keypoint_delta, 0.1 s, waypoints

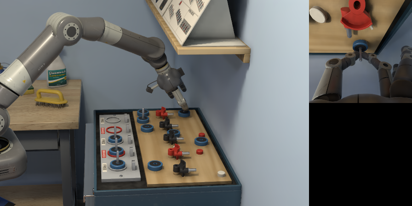R 137 736 1947, 49 86 14, -15 -7 99, 2, tips 0 -14 175, 30 116 164, 0 12 176, -30 116 164. Base. Camera 799, 1 35 94, 100 -2 0

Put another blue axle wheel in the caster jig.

R481467488497500503499501494t500507497i500487509m500488495r500487508 B501500499
